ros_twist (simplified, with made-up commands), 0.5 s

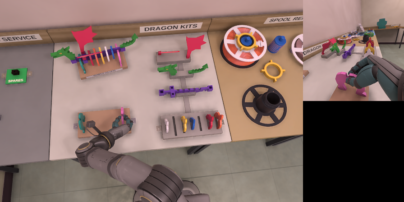R 487 200 89, 77 -3 -64, -5 -100 -1, 8, tips 13 29 105, 17 49 106, 4 50 105. Base. Camera 213 139 981, 35 -6 -93, -11 -99 3

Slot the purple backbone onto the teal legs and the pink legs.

twist: {linear: {x: -0.018, y: -0.034, z: 0.063}, angular: {x: 0.05, y: 0.39, z: 0.44}}
gripper: {position: 0.016}
thumb: {thumb_x: 0.000, thumb_y: -0.008, thumb_z: 0.000}
index: {index_x: 0.001, index_y: 0.009, index_z: 0.000}
middle: {middle_x: 0.000, middle_y: 0.007, middle_z: 0.000}
cmd_vel: {linear: {x: 0.000, y: 0.000}, angular: {z: 0.000}}
